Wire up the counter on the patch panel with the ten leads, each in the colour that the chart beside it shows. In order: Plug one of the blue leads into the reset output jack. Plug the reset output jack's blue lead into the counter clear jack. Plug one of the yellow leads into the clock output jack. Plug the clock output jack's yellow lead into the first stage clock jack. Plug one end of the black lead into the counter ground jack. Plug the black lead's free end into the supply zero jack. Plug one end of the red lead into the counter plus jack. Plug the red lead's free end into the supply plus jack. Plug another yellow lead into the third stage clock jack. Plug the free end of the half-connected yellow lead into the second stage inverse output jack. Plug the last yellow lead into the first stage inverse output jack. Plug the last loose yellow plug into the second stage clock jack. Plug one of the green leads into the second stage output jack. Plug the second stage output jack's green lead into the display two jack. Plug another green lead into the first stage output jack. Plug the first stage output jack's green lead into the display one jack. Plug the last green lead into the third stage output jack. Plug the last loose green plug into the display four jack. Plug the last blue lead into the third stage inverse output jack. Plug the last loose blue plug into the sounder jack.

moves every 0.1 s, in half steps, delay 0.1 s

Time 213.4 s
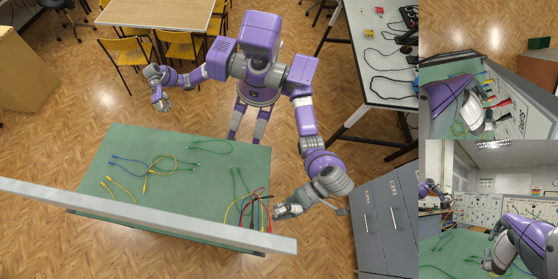C560 R444697408548575455482458411009t518530606i518565608m506544574r490540566e459726485 L545673278405511471485402510010t517471607i518435608m506457574r490460566e600691347

L523474595487514491500e575514513
L475472602474526482500e560492505
L434480595464536475500e528478498
L412496581457540470500e494478492
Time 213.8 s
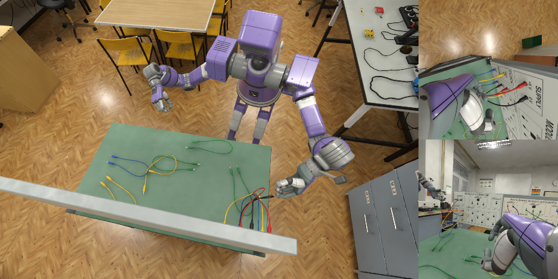C560 R444697408548575455482458411009t518530606i518565608m506544574r490540566e459726485 L545669298403518481478406526010t517471607i518435608m506457574r490460566e613695350

L409508561454542469500
L410526547454542469500
L410534538455542470500
L406548531452542469500
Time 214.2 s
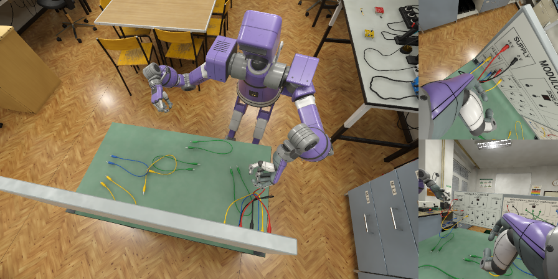C560 R444697408548575455482458411009t518530606i518565608m506544574r490540566e459727485 L526672311407538501471427562010t517471607i518435608m506457574r490460566e609692348

L406560525453542471500
L406572520455540470500
L407584518455538470500
L407596513456536472500e457518507
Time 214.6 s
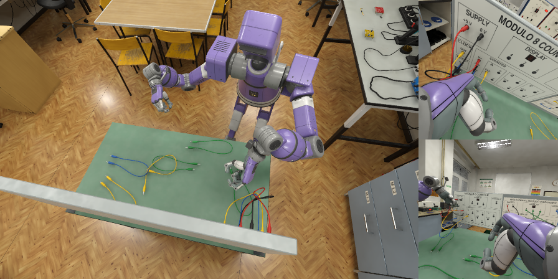C560 R444697408548575455482458411009t518530606i518565608m506544574r490540566e459726485 L506687316421560511481459589010t517471607i518435608m506457574r490460566e599693348

L409604510462534476500e456520510
L415608507467530478500e453526513
L420610505472524482500e451530519
L426612502475520485500e452532520
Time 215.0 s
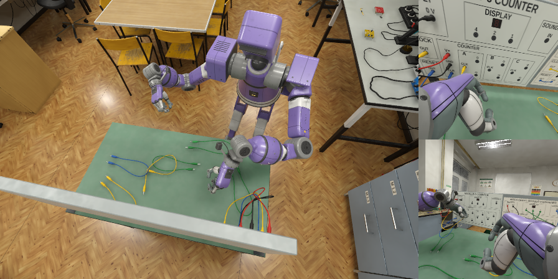C560 R444697408548575455482458411009t518530606i518565608m506544574r490540566e459727485 L488709318437577510499486599010t517471607i518435608m506457574r490460566e589697350

L436604500480516490500e455530521
L454582497488510493500e465524519
L470554497492504497500e476514514
L486528498496502500500e488508508
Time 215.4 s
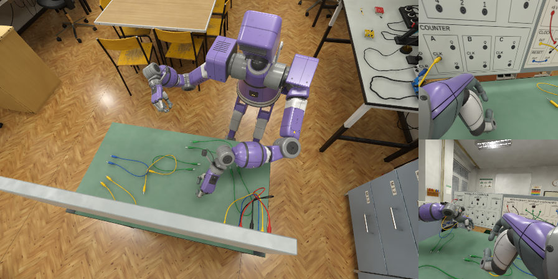C560 R444697408548575455482458411009t518530606i518565608m506544574r490540566e459727485 L476729318444583506510499599010t517471607i518435608m506457574r490460566e579703354

hold
hold
hold
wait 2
B502495493
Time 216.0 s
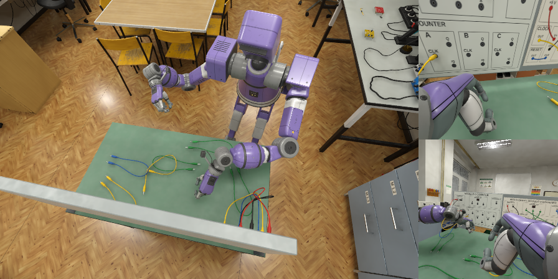C560 R444697408548575455482458411009t518530606i518565608m506544574r490540566e459727485 L475731318444583506511500599010t517471607i518435608m506457574r490460566e578704355

B504488480
B506479467
B508473458
B509470454
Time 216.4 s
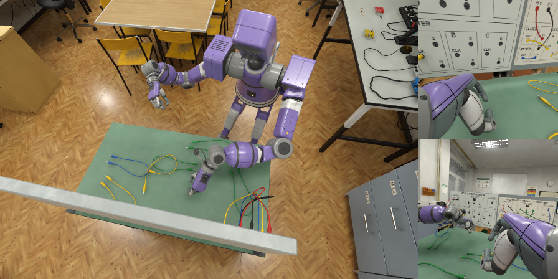C560 R437697414545575452478458412009t518530606i518565608m506544574r490540566e456727491 L463731323444583509516500599010t517471607i518435608m506457574r490460566e568704354

B509471454
B508474459
B506481469
B503489482
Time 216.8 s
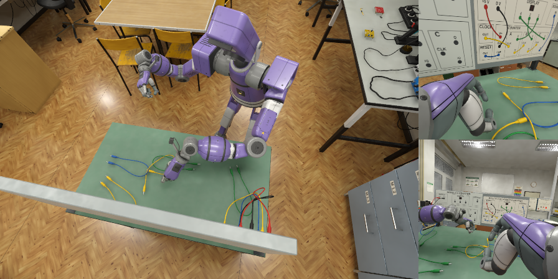C560 R419698433539575446466458416009t518530606i518565608m506544574r490540566e448727507 L433732339446583516529500596010t517471607i518435608m506457574r490460566e541704356

hold
hold
hold
hold
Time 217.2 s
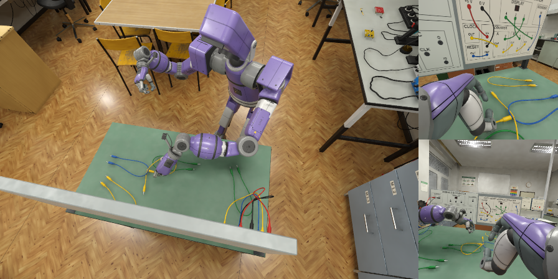C560 R416697438537575445464458417009t518530606i518565608m506544574r490540566e447727511 L426731343447583518532500595010t517471607i518435608m506457574r490460566e535704358

hold
hold
hold
L482514506
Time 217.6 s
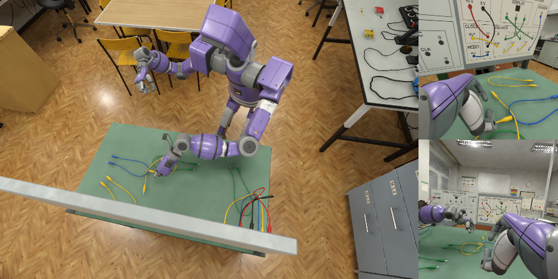C560 R416697438537575445464458417009t518530606i518565608m506544574r490540566e447727511 L427731343447583518532500595010t517471607i518435608m506457574r490460566e535704357

L461528512
L448542518
L448548518500498500500
L458552515
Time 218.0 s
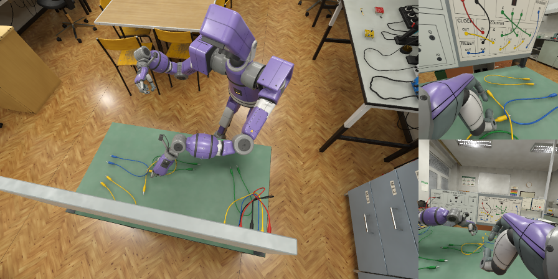C560 R415697438537575445464458417009t518530606i518565608m506544574r490540566e447726511 L420737345447583518532500595010t517471607i518435608m506457574r490460566e529705362

L467554510
L479548506
L488540504
L494530502e492500509
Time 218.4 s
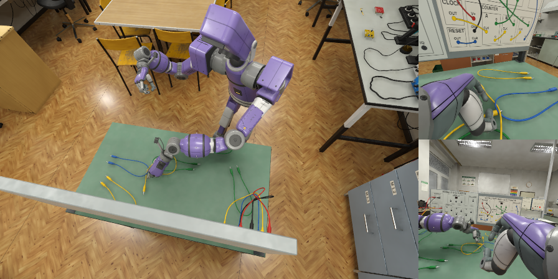C560 R415697438537575445464458417009t518530606i518565608m506544574r490540566e447726511 L412748348447583518531500595010t517471607i518435608m506457574r490460566e521707369

L498522501e496494501
L500518500e497494500
L500516500500498500500t500497500i500503500e497498500
L498512501t500495500i500505500e496496498
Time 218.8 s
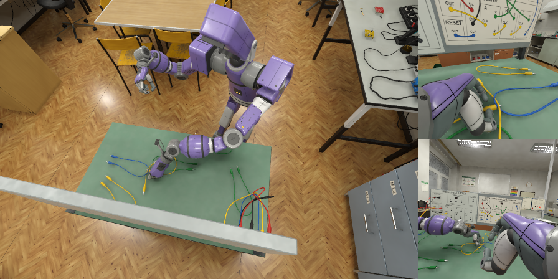C560 R416697438537575445464458417009t518530606i518565608m506544574r490540566e447726511 L412753348447583517531500595010t517471607i518435608m506457574r490460566e520707371

L500512500e498496497
Li501505500e499494498
Lt500498500i501505500
L500502500i501505500e499490496
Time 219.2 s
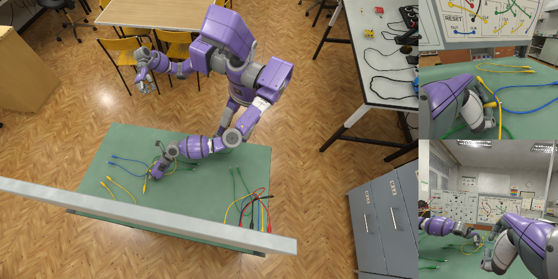C560 R416697438537575445464458417009t518530606i518565608m506544574r490540566e447726511 L412755348447583517530500595003t517466607i518440608m506457574r490460566e520706370

L498506501t500498500i500505500e498490494
L500506500t500499498i500503498e498492497
Lt501492495i502509495m500500497r500500498e499494498
L500498500t501486492i503514491r500500497
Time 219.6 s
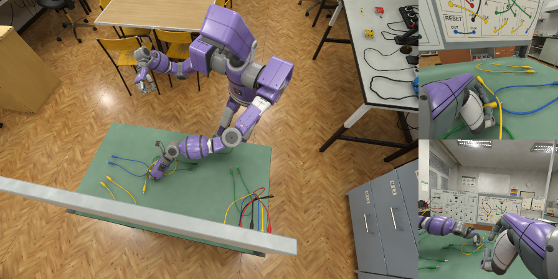C560 R416697438537575445464458417009t518530606i518565608m506544574r490540566e447727511 L411756348446583517530500595000t518466607i518444608m507457574r490460566e519704369

L500490500t502484492i503515491m500500497
L500488500t501486493i502514492m500500497r500500497
Lt501491495i502510494m500500497r500500497
Lt501493496i502508495m500500497
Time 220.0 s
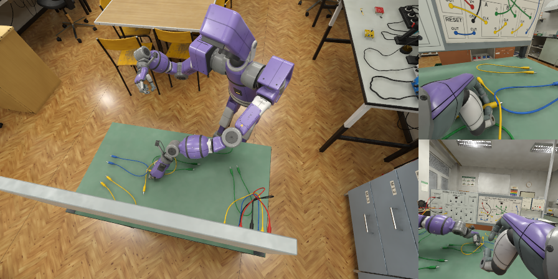C560 R416697438537575445464458417009t518530606i518565608m506544574r490540566e447727511 L412754348447583517530500595000t518465606i518444609m507457571r490460563e519703369

Lm500500497r500500497
Lm500500497
Lm500500497r500499497
hold
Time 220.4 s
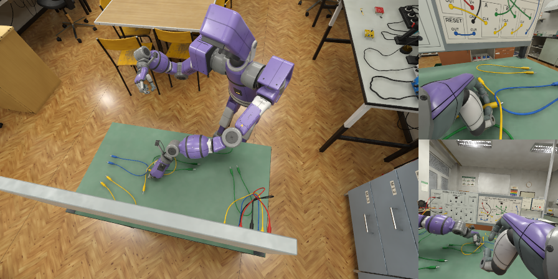C560 R416697438537575445464458417009t518530606i518565608m506544574r490540566e447726511 L412754348447583517530500595000t518466606i520444609m507457567r490460559e519703369

L503500500t501489495i501511494m500499498r500499498
L509500498t501488494i501511493m500499498r500499499
L518498494i502512493r500499499
L529494488i503512492m500499499r500499499
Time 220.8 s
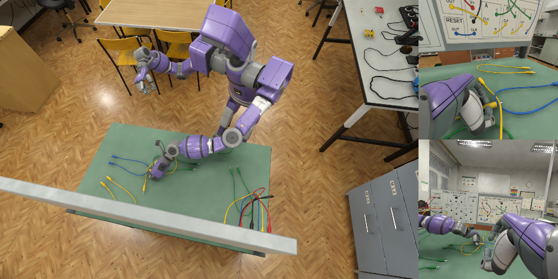C560 R415697438537575445464458417009t518530606i518565608m506544574r490540566e447726511 L412754348447583517530500595000t518465606i518444609m507456564r490458557e520703368

L527488489r500499499
L515480496
L507464502501500502500
L510442503502498503500e516476475
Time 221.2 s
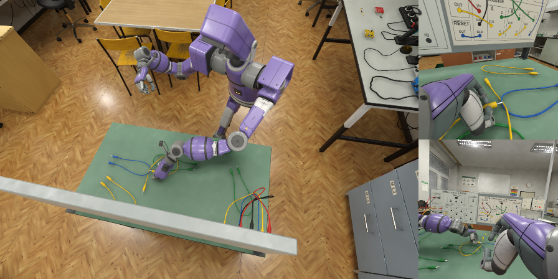C560 R416697438537575445464458417009t518530606i518565608m506544574r490540566e447726511 L417752346446583517530500595001t518465606i518444609m507455563r490457556e526704364

L528424504506494508500e535476463
L550410509512490516500t501487493i503513491e561488455
L564406514518484526500e575502457
L563402517524478534500t501484491i503516489e575510467
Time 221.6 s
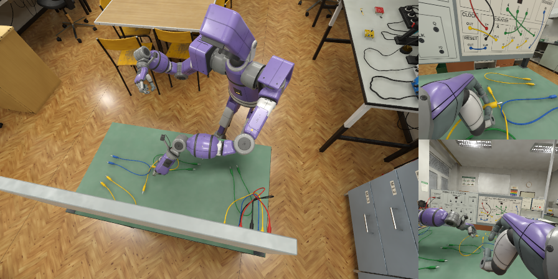C560 R415697438537575445464458417009t518530606i518565608m506544574r490540566e447726511 L423736348440578518526498597001t518465606i518444609m507455563r490457556e533700357

L555400518528476539500t502482490i504518488e562516479
L542396518530474542500t502480488i504519486e544516491
L529392515532472544500t502478485i504521483e524514499
L518388514529472544500t503476483i505523481e501510504
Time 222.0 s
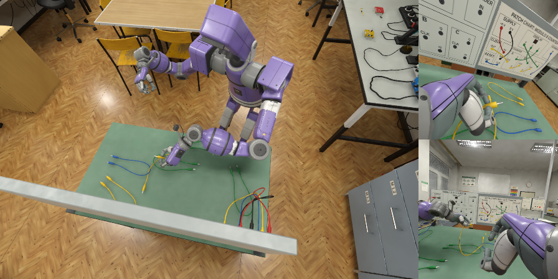C560 R416697438537575445464458417009t518530606i518565608m506544574r490540566e447727511 L434714351418554518511485598001t518465607i519444609m507455563r490457556e547703352

L510388513526476540500e485504507
L503386513524478534500e469492509
L499386511519482528500e458478508
L496382508516484523500
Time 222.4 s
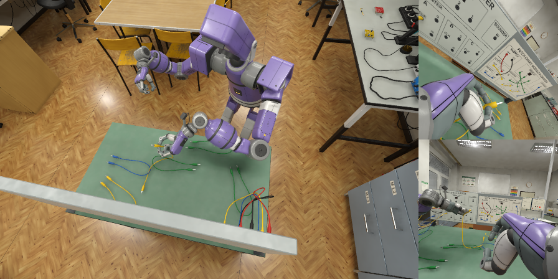C560 R416697438537575445464458417009t518530606i518565608m506544574r490540566e447726511 L436689354404525509500467595000t518465607i519444609m507455563r490457556e545703353

L495384506511490517500
L495380506t502478485i505522482
L495380504502498503500t502480487i505520484m500500499
L497382502t501484491i503517488r500499499
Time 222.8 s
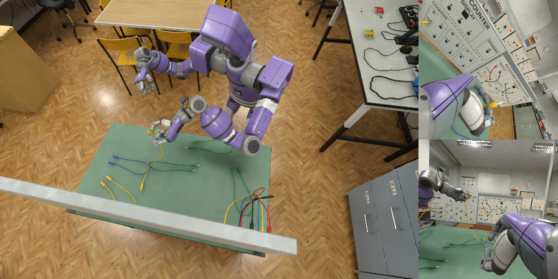C560 R416697438537575445464458417009t518530606i518565608m506544574r490540566e447726511 L435662355401512503497460591000t518465607i519444609m507455563r490457556e534694354

L500380500t501487493i503514491e467412503
L502380499498500501500t501488493e475406504
L502380499i503513491e477408510
L502378499i503513491r500500501e478406517
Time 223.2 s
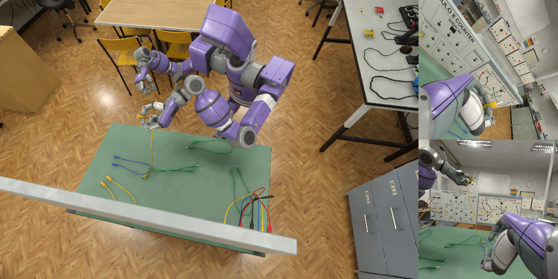C560 R415697438537575445464458417009t518530606i518565608m506544574r490540566e447726511 L435637355401511502497459591000t517465607i519444609m507455562r490456555e526676355

L502388499e485412519
L503412500t501487493i503514491r500501501
L504444499t501485491i503516489m500500501
L502476499t502482489i504518487
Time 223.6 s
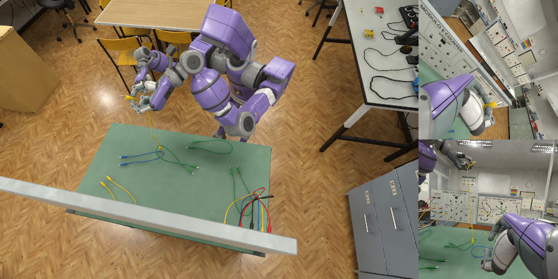C560 R416697438537575445464458417009t518530606i518565608m506544574r490540566e447726511 L435614355401511502497459591000t517465607i518444609m507455562r490456556e522658359

Lt502480488i504520485
Lt502481488i504519485
Lt501485491i503516489m500500499r500499499
Lt501488494i503513492
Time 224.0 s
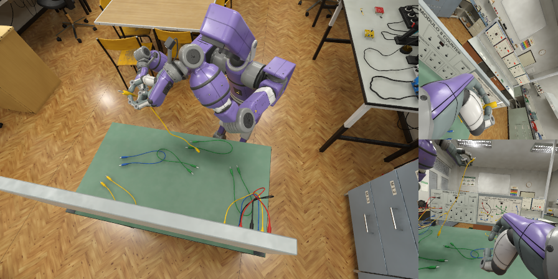C560 R416697438537575445464458417009t518530606i518565608m506544574r490540566e447726511 L435610355401511502497459591000t517465607i519444609m507455563r490457556e522655359

hold
hold
hold
hold
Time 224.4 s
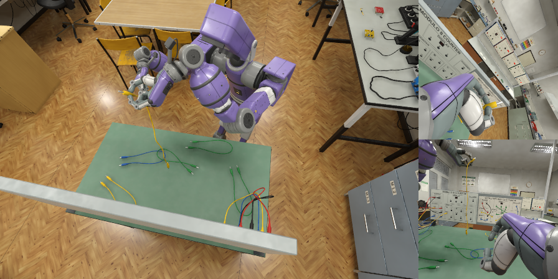C560 R416697438537575445464458417009t518530606i518565608m506544574r490540566e447726511 L435611355401511502497459591000t517465607i518444609m507455562r490456555e522656359

hold
hold
hold
hold
